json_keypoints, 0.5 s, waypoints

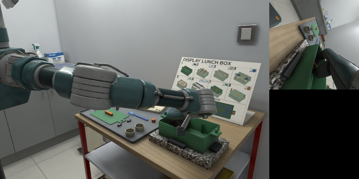R 434 -560 58, 52 4 -85, 9 99 10, 1, tips 15 36 124, 24 52 126, 7 53 125, -10 42 56, -22 42 51. Base. Camera -190 -855 434, 73 61 -30, 63 -78 -4
{"arm": {"points": [371.0, -565.7, 160.5, 432.6, -570.9, 57.1, 434.4, -549.9, 59.3], "thumb": [14.6, 36.1, 124.1], "index": [24.3, 52.2, 125.7], "middle": [6.6, 52.5, 125.4], "ring": [-9.7, 41.8, 56.0], "little": [-21.9, 42.1, 50.9]}, "base": [0.0, 0.0, 0.000]}

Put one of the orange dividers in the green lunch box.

{"arm": {"points": [370.8, -565.5, 160.2, 431.3, -582.0, 55.5, 435.1, -538.3, 60.1], "thumb": [14.5, 27.9, 124.1], "index": [24.2, 68.5, 124.3], "middle": [6.6, 64.8, 125.3], "ring": [-9.7, 40.8, 60.0], "little": [-21.0, 39.9, 56.1]}}
